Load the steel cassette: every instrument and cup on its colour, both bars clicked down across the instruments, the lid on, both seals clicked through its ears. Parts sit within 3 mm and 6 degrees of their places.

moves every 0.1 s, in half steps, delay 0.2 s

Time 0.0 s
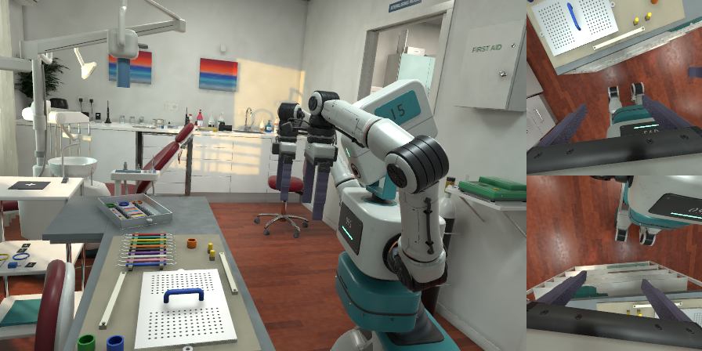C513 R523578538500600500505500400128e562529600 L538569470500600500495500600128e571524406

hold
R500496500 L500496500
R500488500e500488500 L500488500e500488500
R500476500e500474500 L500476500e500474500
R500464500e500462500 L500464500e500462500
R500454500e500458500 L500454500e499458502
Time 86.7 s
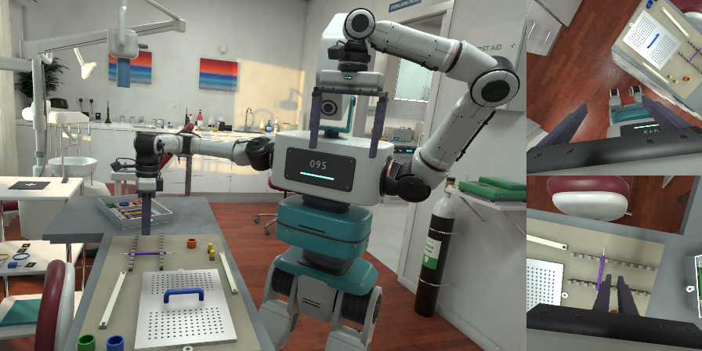C513 R425610497500600500475500597015e431554571 L547527450500600500414500551128e619482442

R502522497500500500500
R500512500
hold
hold
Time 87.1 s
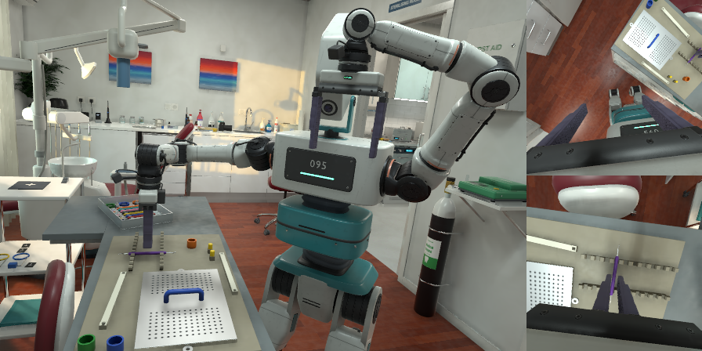C513 R426614495500600500475499597015e430557569 L547527450500600500414500551128e619482442

hold
R502512501
R503524499
R502526501
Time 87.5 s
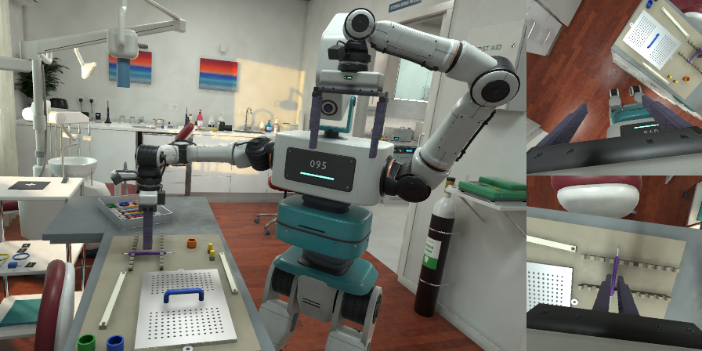C513 R426615495500600500475500597015e430557569 L547527450500600500414500551128e619482442

R500522500
R500516500
R500508500
hold
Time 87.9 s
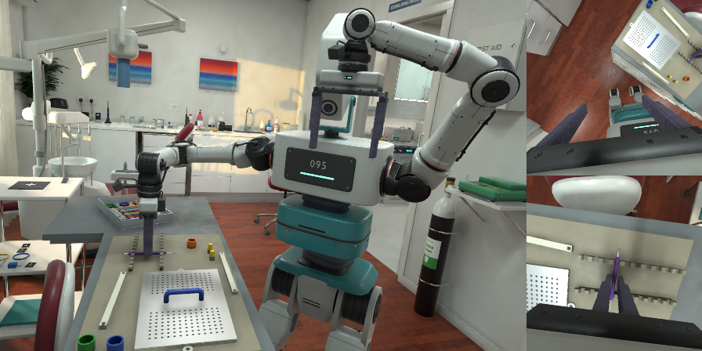C513 R427620495500600500475500597015e431558569 L547527450500600500414500551128e619482442

hold
R500500500500500500486
hold
hold
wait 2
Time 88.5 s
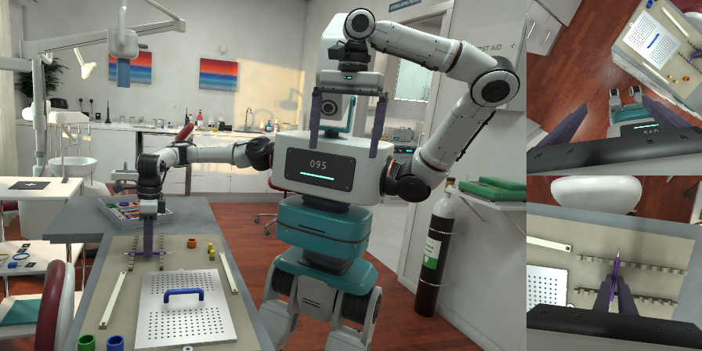C513 R427621495500600500475500597011e431558570 L547527450500600500414500551128e619482442

hold
R500498500
R500484500
R499466502
R493442515500498500500
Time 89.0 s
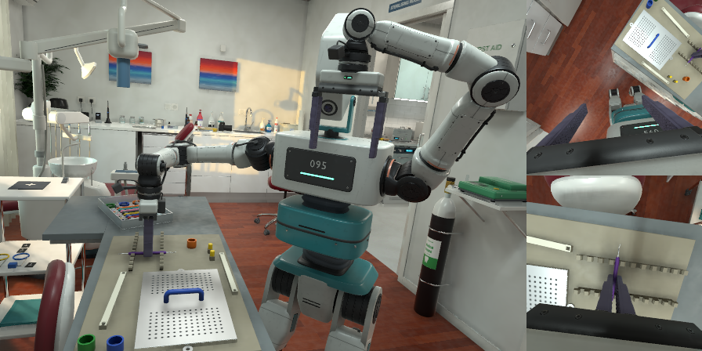C513 R427619495500600500475500597008e431557569 L547527450500600500414500551128e619482442

R485430533500496500500
R471450559500494500500
R458480584500490500500
R453496596500488500500
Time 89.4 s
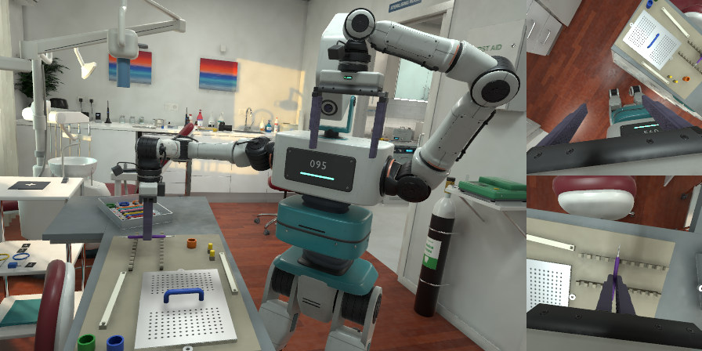C513 R423607502499600500473500596008e432550576 L547527450500600500414500551128e619482442

R454500598500490500500e549428572
R453500596500490500500
R452500595500488500500
R452500597502488501500
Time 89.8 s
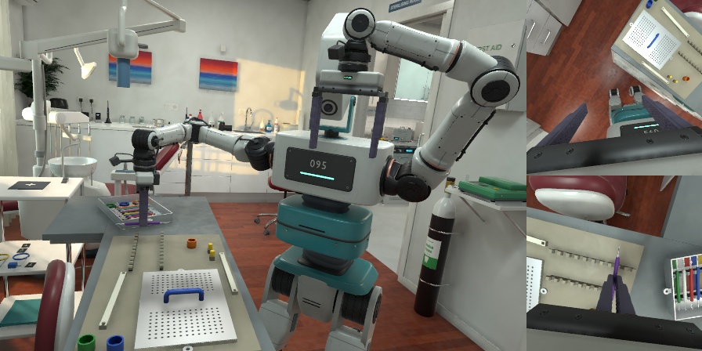C513 R413607523500600499465500594008e443535592 L547527450500600500414500551128e619482442

R452500597502490501500
R453498596500490500500
R453500596500488500500
R452500597502488501500e524494519
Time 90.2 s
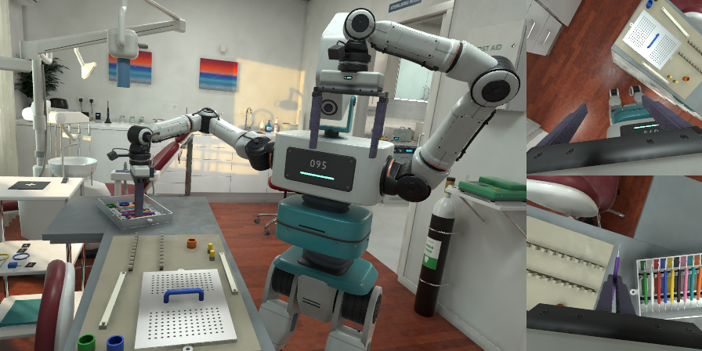C513 R403607544500600499457501590008e452526600 L547527450500600500414500551128e619482442

R453500596502488501500e517502515
R453500596502488501500
R452500597502490501500
R453498596502490501500
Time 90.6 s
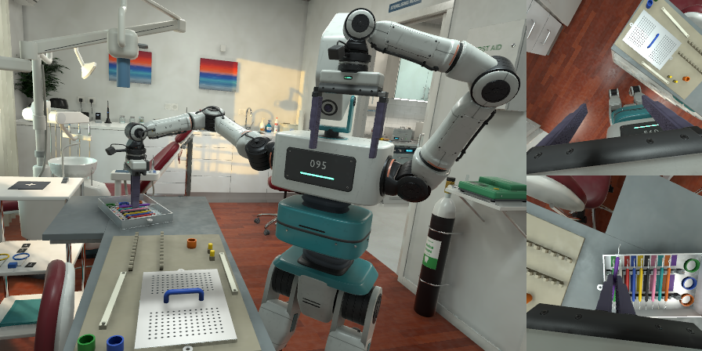C513 R393607565500600499449501586008e456526603 L547527450500600500414500551128e619482442

R453500596502488501500
R453500596502488501500
R454502594502490501500
R459514583502490501500
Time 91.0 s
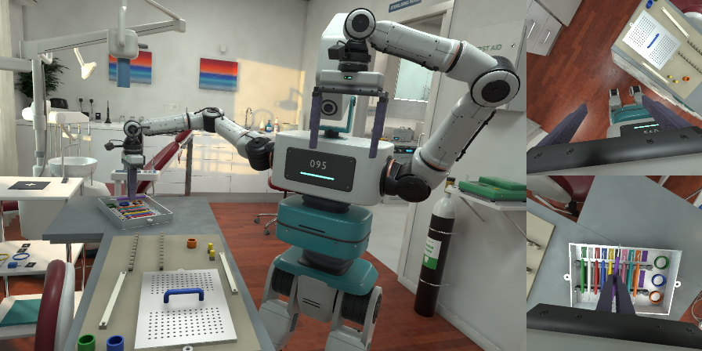C513 R382607586500600499442501582008e455528603 L547527450500600500414500551128e619482442

R465528568502492501500
R479530539
R492526514502498501500
R498518503
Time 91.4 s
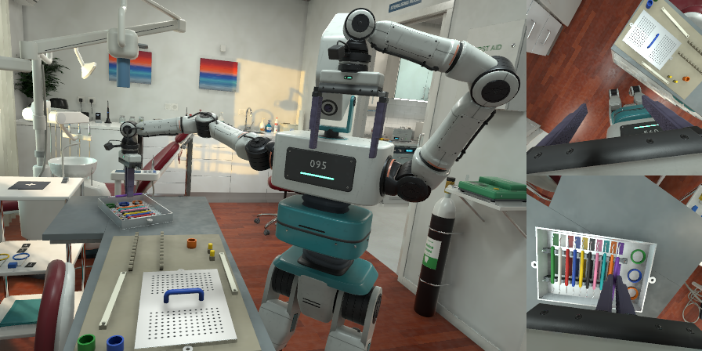C513 R375611601500600499438501579008e450533599 L547527450500600500414500551128e619482442

R500512500
hold
R498502499
hold
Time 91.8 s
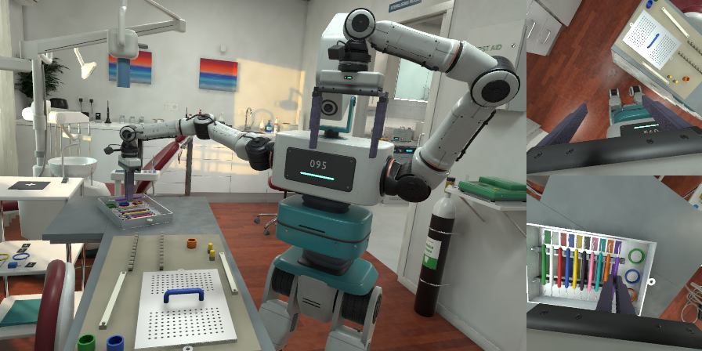C513 R375614601500600500438500578008e449533599 L547527450500600500414500551128e619482442

hold
R500514500
R500528500
R498530499
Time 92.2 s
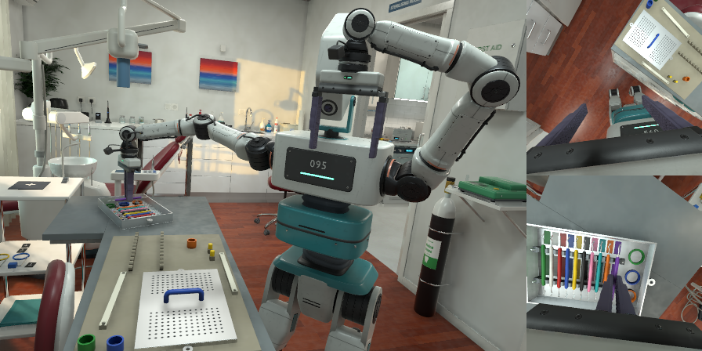C513 R375615601500600500438500578008e449534599 L547527450500600500414500551128e619482442

R500526500
R500518500
R500508500502500501510
R499504502502500501503
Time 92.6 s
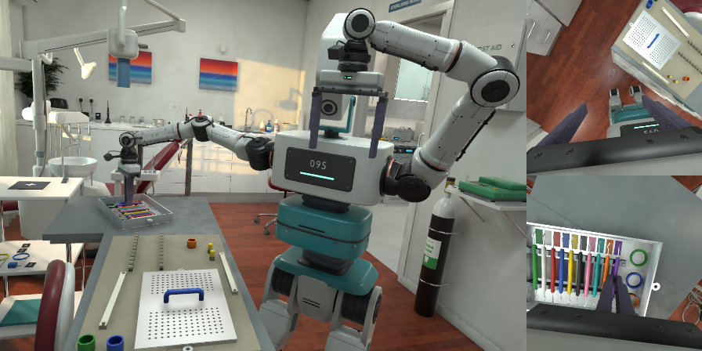C513 R375621601500600499438500578008e448535598 L547527450500600500414500551128e619482442

hold
hold
hold
hold
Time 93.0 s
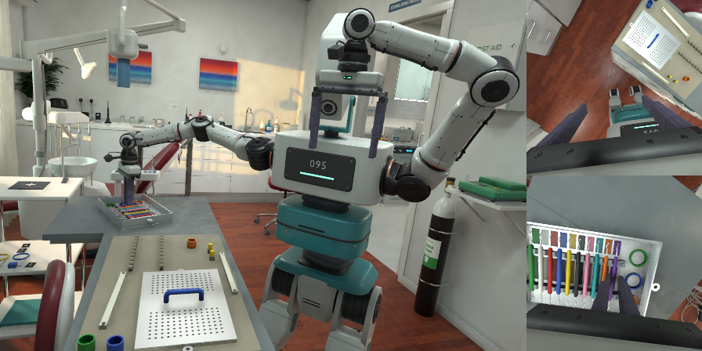C513 R375621601500600500438500578011e448535598 L547527451500600500414500551128e619482442

hold
hold
hold
R500484500e504502505
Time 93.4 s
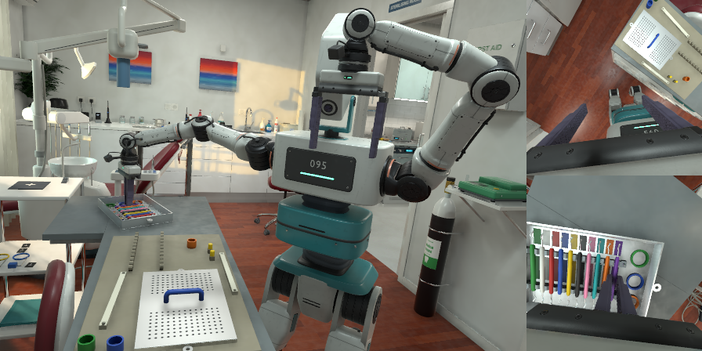C513 R375621601499600500438500578011e448535598 L547527450500600500414500551128e619482442

R501464498
R504440482
R512430458499500502500
R519450427496500502500
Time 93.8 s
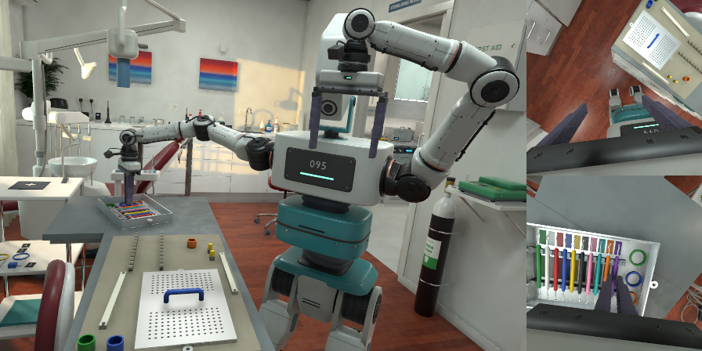C513 R375614600499600500438499578011e450533600 L547527451500600500414500551128e619482442

R526480403496500502500
R526498392495500504500e513494510
R527500390495500504532
R527498390495500504500
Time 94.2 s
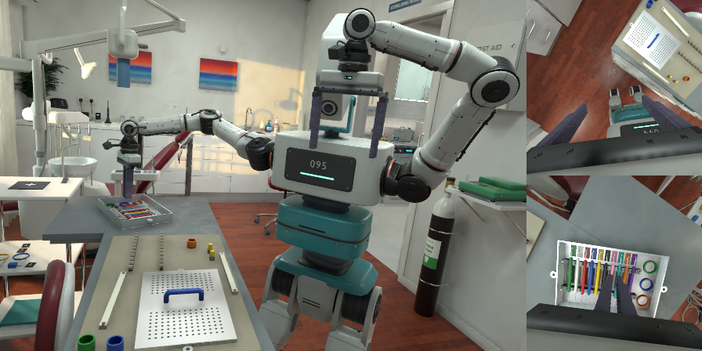C513 R380607581496600498438499578011e454529602 L547527450500600500414500551128e619482442

R529500391495500504500
R529500391495500504500
R527498390493500503500
R529500391493498503500
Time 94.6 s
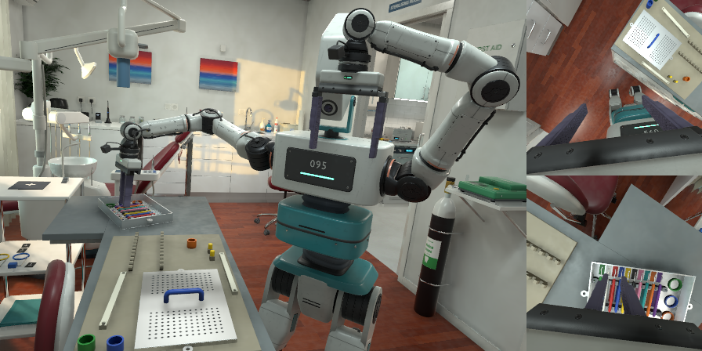C513 R386607557492600496438499578043e453528601 L547527450500600500414500551128e619482442

R529500391495500504500
R527498390495500504500
R527498390496500502500
R527498390495500504500
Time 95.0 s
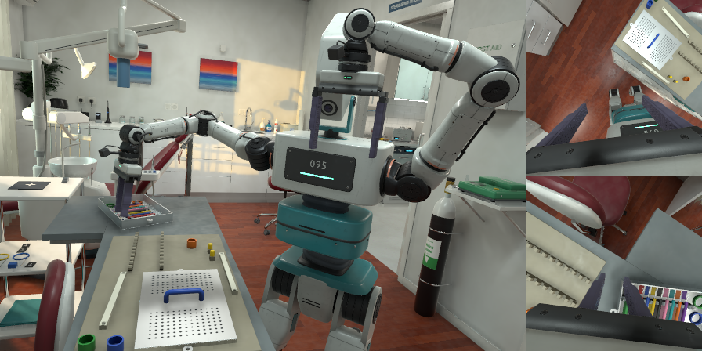C513 R393606530489599492438499578043e446532596 L547527450500600500414500551128e619482442

R529500391495500504500
R529498391495500504500
R529498391495500504500
R527498390497500505500
